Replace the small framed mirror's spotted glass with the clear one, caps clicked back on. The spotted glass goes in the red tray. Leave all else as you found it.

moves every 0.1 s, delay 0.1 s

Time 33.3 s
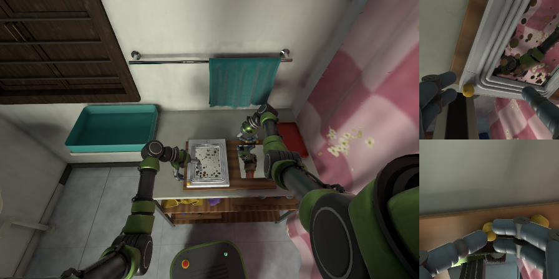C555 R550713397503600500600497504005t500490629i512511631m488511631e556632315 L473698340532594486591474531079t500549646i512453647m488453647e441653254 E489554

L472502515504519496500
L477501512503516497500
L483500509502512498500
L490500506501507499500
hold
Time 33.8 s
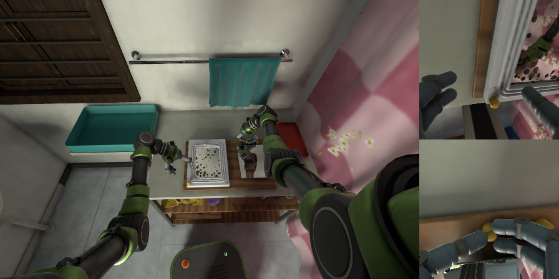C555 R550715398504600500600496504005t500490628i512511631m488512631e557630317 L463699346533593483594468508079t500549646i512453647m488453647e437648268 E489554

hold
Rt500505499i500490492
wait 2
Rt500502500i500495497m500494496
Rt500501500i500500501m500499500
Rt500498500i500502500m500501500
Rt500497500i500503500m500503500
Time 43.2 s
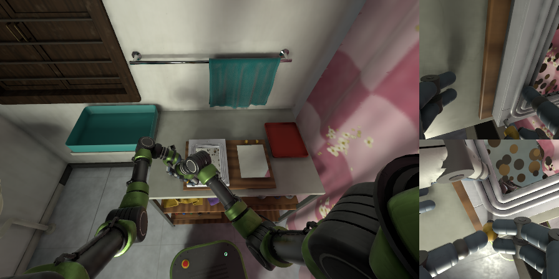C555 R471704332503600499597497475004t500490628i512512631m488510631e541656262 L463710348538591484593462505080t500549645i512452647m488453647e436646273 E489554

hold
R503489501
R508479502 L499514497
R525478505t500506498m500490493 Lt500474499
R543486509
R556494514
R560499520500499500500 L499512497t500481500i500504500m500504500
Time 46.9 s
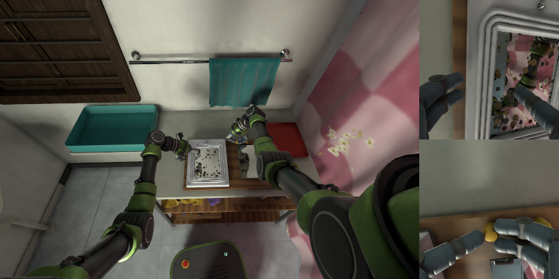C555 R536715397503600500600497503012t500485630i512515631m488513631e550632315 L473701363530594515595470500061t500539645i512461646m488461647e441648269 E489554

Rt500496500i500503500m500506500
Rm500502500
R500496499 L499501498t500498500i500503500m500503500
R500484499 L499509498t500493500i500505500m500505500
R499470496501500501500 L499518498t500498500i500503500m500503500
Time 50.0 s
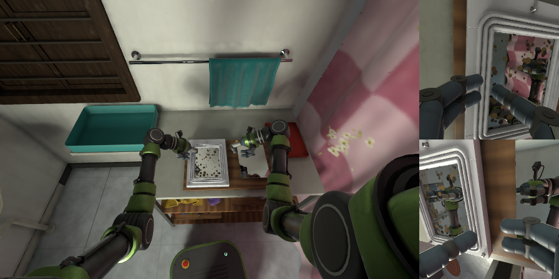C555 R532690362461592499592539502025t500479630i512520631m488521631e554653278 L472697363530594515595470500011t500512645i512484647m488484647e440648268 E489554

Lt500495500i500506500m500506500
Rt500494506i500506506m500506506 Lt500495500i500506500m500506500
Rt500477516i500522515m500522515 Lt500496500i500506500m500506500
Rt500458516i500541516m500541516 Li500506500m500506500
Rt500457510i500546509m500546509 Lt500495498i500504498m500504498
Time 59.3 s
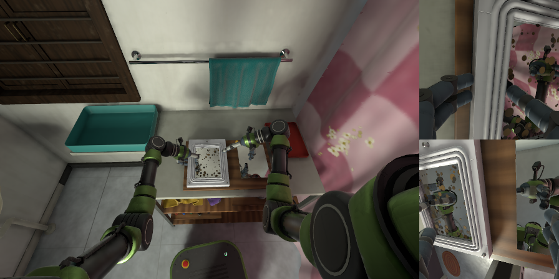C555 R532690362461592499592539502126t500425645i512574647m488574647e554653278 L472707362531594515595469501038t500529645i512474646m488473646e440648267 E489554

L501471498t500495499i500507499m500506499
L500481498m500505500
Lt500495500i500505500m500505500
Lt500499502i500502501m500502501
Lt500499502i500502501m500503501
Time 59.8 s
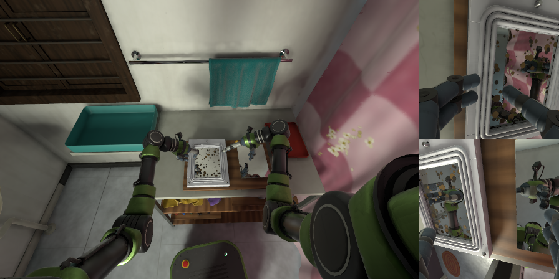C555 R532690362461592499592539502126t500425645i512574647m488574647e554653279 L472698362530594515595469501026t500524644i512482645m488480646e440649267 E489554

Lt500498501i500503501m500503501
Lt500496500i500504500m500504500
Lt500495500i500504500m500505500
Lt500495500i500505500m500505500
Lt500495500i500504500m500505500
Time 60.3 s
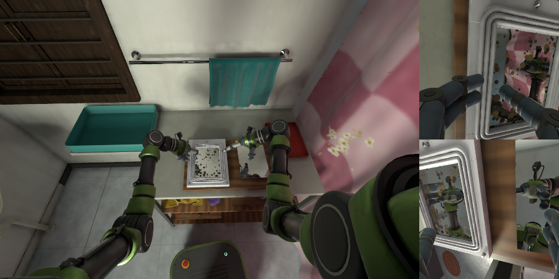C555 R532690362461592499592539502126t500425645i512574647m488574647e554653279 L472698362530594515595469501016t500519645i512486646m488485646e440649267 E489554

Lt500495500i500504500m500505500
Lt500495500i500505500m500505500
Lt500495500m500505500
Lt500495500i500505500m500505500
L500500499t500502500i500494500m500495500
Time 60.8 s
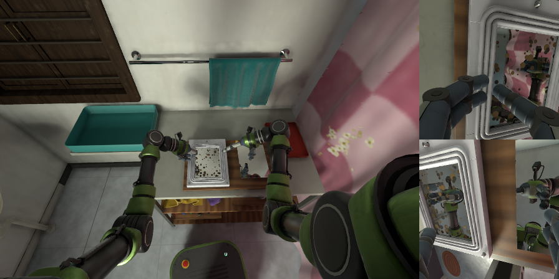C555 R532690362461592499592539502126t500425645i512574647m488574647e554653279 L472698362530594515595469501003t500512645i512492647m488492647e440649267 E489554

L500506499t500512500i500485500m500485500
L500513498t500521500i500476500m500476500
L500513498t500526500i500473500m500472500
Lt500519500
Li500488500
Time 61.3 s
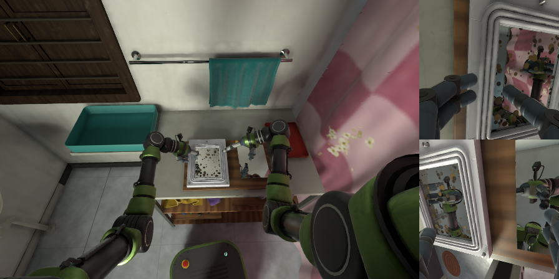C555 R532690362461592499592539502126t500425645i512574647m488574647e554653279 L472702361530594515595469501047t500533646i512469647m488469647e440649267 E489554

hold
hold
hold
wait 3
L500510499t500497500i500502500m500502500
L500519500t500489498i500509499m500509499
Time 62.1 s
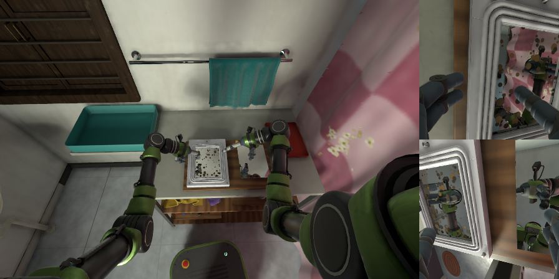C555 R532690362461592499592539502126t500425645i512574647m488574647e554653279 L472703361530594515595469501061t500540646i512462647m488461647e440649267 E489554

L500525500t500496500i500503500m500503500
L500524500t500486497i500511498m500511498
L499516499t500504500i500497500m500498500
L499508499t500505501
Lt500498502i500503501m500502501
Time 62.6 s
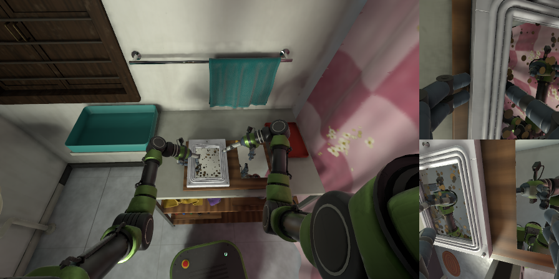C555 R532690363461592499592539502126t500425645i512574647m488574647e554653279 L472710362531594515595468501049t500533644i512467646m488468646e440648268 E489554

Lt500497501i500504500
Li500505500m500504501
Lt500495500i500505500m500504500
Li500505500m500505500
Lm500499500
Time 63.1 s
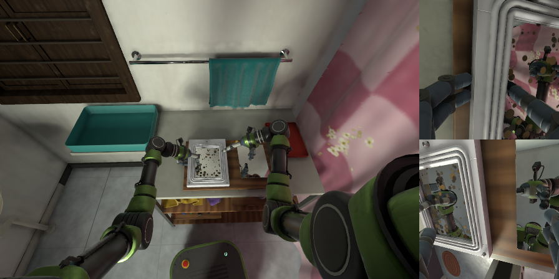C555 R532690363461592499592539502126t500425645i512574647m488574647e554653279 L472710362532594515595468501044t500534645i512472647m488472647e440648269 E489554

Li500499500m500499500
Li500499500m500499500
hold
Lt500497500i500503500m500502500
Lt500495499i500505499m500505499
Li500505499
Lt500494499
Li500504499
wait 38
L501503499
L501498499
L501492499
L501481499
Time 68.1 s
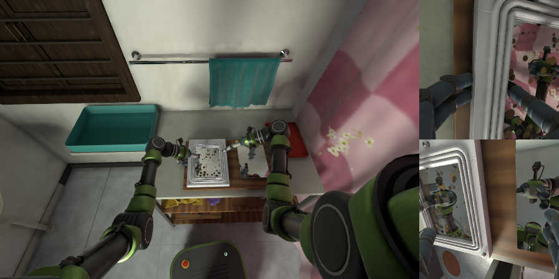C555 R532690363461592499592539502126t500425645i512574647m488574647e554653279 L472710362532594515595468501044t500534645i512473646m488472646e440648269 E489554

L501472499t500496500i500505499m500504499
L500468498t500496500i500506499m500506499
L500471498t500495499i500507499m500507499
L500481499t500493499i500507499m500507499
L500490499t500494499i500506499m500506499
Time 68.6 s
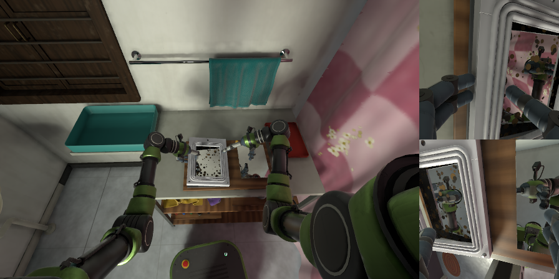C555 R532690362461592499592539502126t500425645i512574647m488574647e554653279 L472700362530594515595469501032t500527644i512478646m488477646e440649267 E489554

Lt500494499i500506499m500505499
Lt500500501i500501501m500500501
Lt500499502i500502502m500502502
Lt500499502i500502502
Lt500497501i500504501m500504501
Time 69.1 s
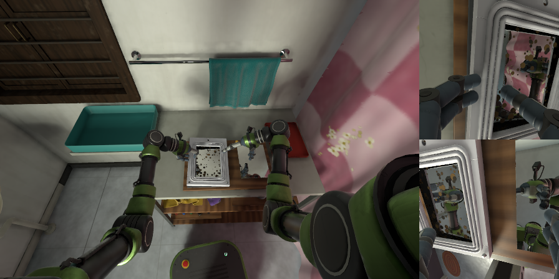C555 R532690362461592499592539502126t500425645i512574647m488574647e554653279 L472698362530594515595469501024t500522645i512482647m488480647e440649267 E489554

Lt500495500i500506500m500506500
Lt500495500i500506500m500506500
Lt500495500i500506500m500506500
Lt500495500i500506500m500506500
Lt500495500i500506499m500506499
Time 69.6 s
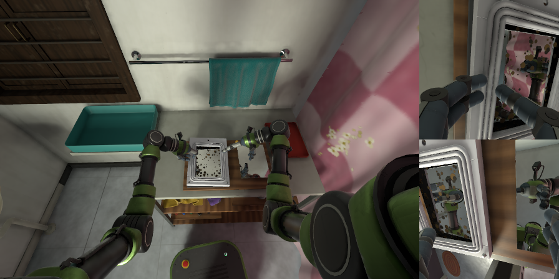C555 R532690362461592499592539502126t500425645i512574647m488574647e554653279 L472698362530594515595469501009t500515646i512490647m488489647e440649267 E489554

Lt500495500i500506499m500506499
L500498500t500503500i500492500m500494500
L502496503500502500500t500513500i500482500m500484500
L503495505500503500500t500522500i500474500m500475500
L503496504t500524500i500473500m500474500
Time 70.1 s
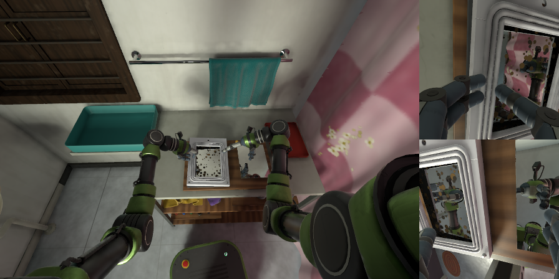C555 R532690362461592499592539502126t500425645i512574647m488574647e554653279 L473698363531594514595469500026t500523646i512480647m488480647e441648268 E489554

hold
hold
Li500496500
hold
hold
hold
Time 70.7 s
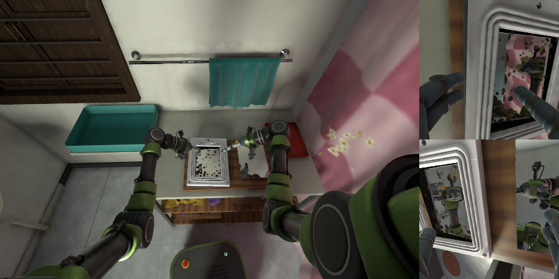C555 R532690362461592499592539502126t500425645i512574647m488574647e554653279 L473697363531594514595469499061t500540646i512461647m488461647e441648269 E489554

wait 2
L499508499
L499518499t500493499i500506499m500506499
L499524499t500497500i500503500m500503500
L499523500t500490499i500507499m500507499
L499515500t500501500i500499500m500499500
Li500499500m500499500
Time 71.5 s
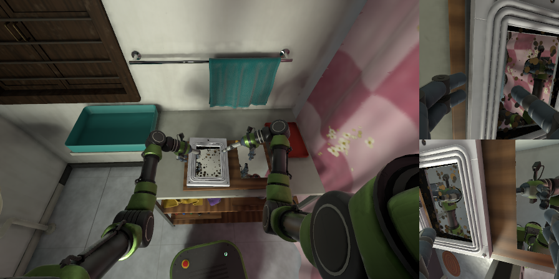C555 R532690362461592499592539502126t500425645i512574647m488574647e554653279 L473704363531594514595469499053t500535645i512465646m488465646e441647270 E489554

L500502499
Lt500496500i500504500m500504500
Lt500495500
Li500505500
Lt500495500i500505500m500504500
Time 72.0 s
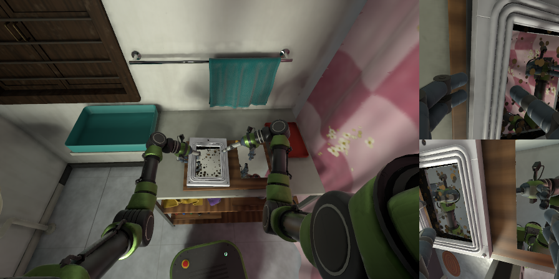C555 R532690362461592499592539502126t500425645i512574647m488574647e554653279 L473706364531594514595469499047t500532645i512468646m488468646e441647270 E489554

Lt500496500i500505500m500504500
Lt500496500i500505500m500504500
Lt500501500i500499500m500500501
Lt500491498i500507499m500506499
Lt500481494i500514496m500514496
Lt500473490i500521494m500521494
hold
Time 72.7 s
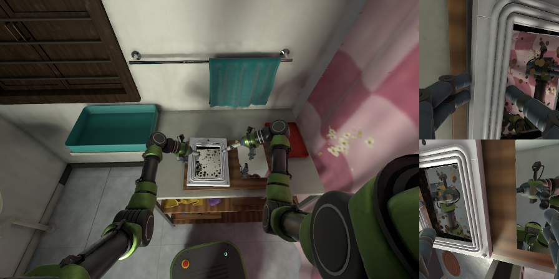C555 R532690362461592499592539502126t500425645i512574647m488574647e554653279 L473706363531594514595469499038t500527645i512472646m488472646e441647270 E489554

Lt500475490i500522493m500521494
L499497499
L499492499
L499486499t500476491
L500477499
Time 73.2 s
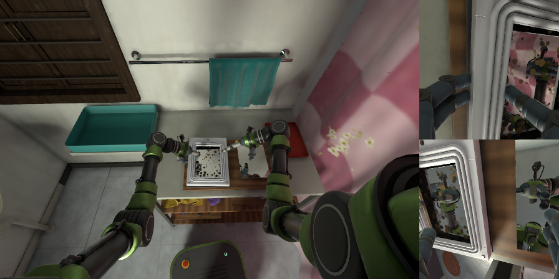C555 R532690362461592499592539502126t500425645i512574647m488574647e554653278 L473705363530594514595470499037t500526644i512472646m488472646e441647270 E489554

L500471498
L500469498
L500472499
L500480499
hold
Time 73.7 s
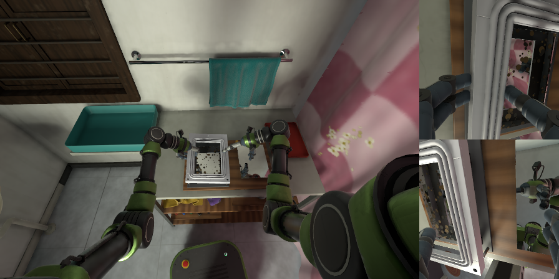C555 R532690362461592499592539502126t500425645i512574647m488574647e554653279 L473694363530594514595470499037t500526644i512472646m488472646e441648269 E489554

hold
hold
hold
Rt500504500i500496500m500496500 L485499496500499499500
Rt500512500i500488500m500488500 L469499493500499498500
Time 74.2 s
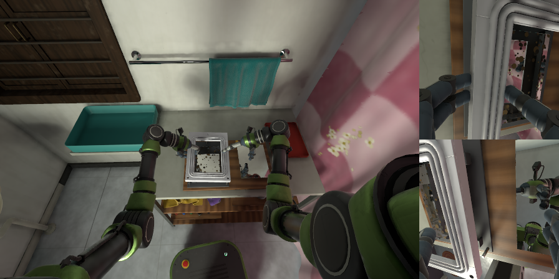C555 R532690362461592499592539502126t500425645i512574647m488574647e554653278 L473693363530594514595470499037t500526644i512472646m488472646e440648269 E489554

Rt500512500i500488500m500488500 L451500489
Rt500511500i500489500m500489500 L440500486
Rt500511500i500489500m500489500 L433500484500500498500
Rt500511500i500489500m500489500 L430500484
Rt500511500i500489500m500489500 L430500484
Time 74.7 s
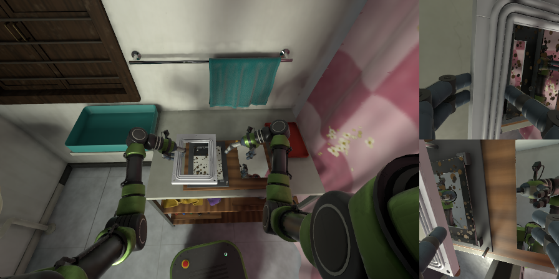C555 R532690362461592499592539502097t500442646i512556647m488556647e554653279 L452693359532594514595468499037t500526644i512472646m488472646e433649266 E489554

Rt500511500i500489500m500489500 L430500484499499499500
Rt500511500i500489500m500489500 L430499484499499499500
Rt500511500i500489500m500489500 L431501484
Rt500511500i500488500m500488500 L440508486
Rt500512500i500488500m500488500 L452517488500500499500
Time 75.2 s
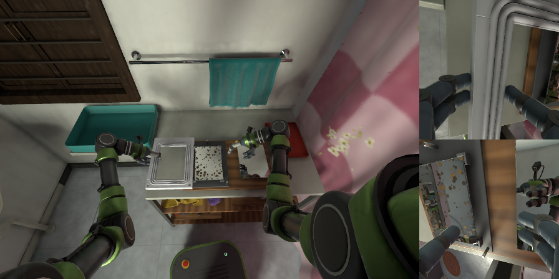C555 R532690362461592499592539502068t500457646i512542647m488542647e554653279 L426693353533593514594466500037t500526644i512472646m488472646e425648266 E489554

Rt500512500i500488500m500488500 L470528492
Rt500512500i500488500m500488500 L484534496
Rt500507499i500494499m500494499 L495537498
Ri500497500m500497500 L499537498
Rt500507498i500495499m500495499 L500532498
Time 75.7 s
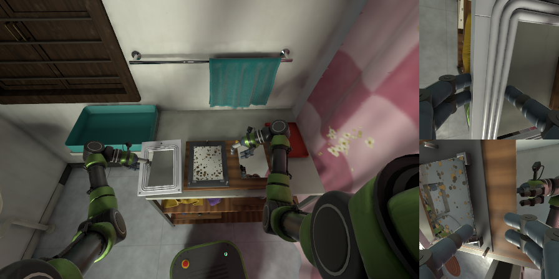C555 R532690362461592499592539502034t500474645i512525647m488525647e554653279 L413705351534593514594465500036t500527644i512473645m488474646e419645268 E489554

Rt500515495i500488497m500488497 L501532498t500473490i500519495m500517495
Rt500503499i500496499m500497499 L502524499
Rt500496502i500502501m500502501 L500507501t500487496i500511498m500512497
Li500508499m500514496
Ri500504501 Lm500517494
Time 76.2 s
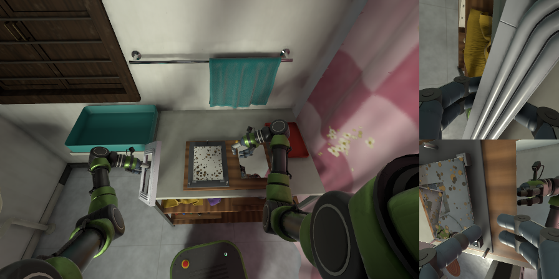C555 R532690362461592499592539502022t500480644i512519646m488520645e555653278 L413715350534593514594465500001t500506637i512491641m488484643e419644269 E489554

Lt500491497i500509497m500520492
Lm500520492
Lt500490496i500509497
Lt500489496m500521492
R500499499 Li500510497m500521491
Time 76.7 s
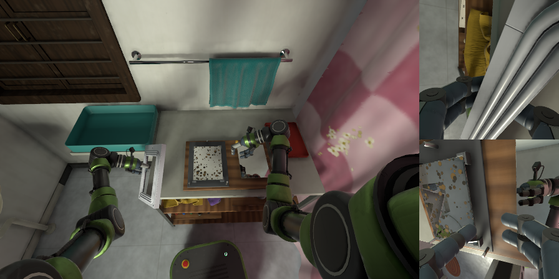C555 R532690362461592499592539502030t500476646i512523647m488523647e555653279 L413715350534593514594466500000t500505639i512492643m488485645e418644270 E489554

R500498498
Li500511495m500522489
hold
hold
L500491499
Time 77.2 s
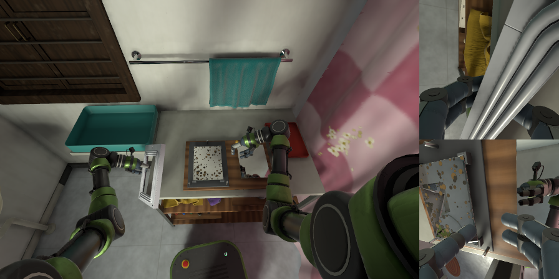C555 R532690362461592499592539502030t500476646i512523647m488523647e555653278 L413714350534593514594466500000t500505640i512492644m488485646e418644270 E489554

L500484499
L500478499499499501500
L501478498498498502500
L501481498496497505500
L501486498495497508500
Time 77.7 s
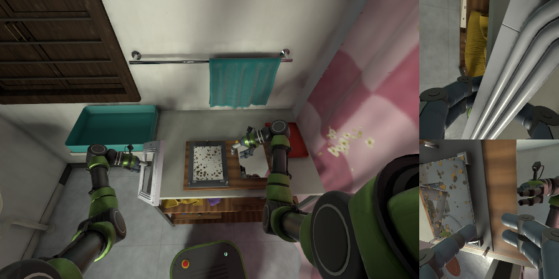C555 R532690362461592499592539502030t500476646i512523647m488523647e554653278 L413707350531594513595468502000t500505640i512492644m488485646e420646267 E489554

L500491498494496510500
L500493497494496512500
L500493497494496512500
L501493497494496512500
L501494497494496512500
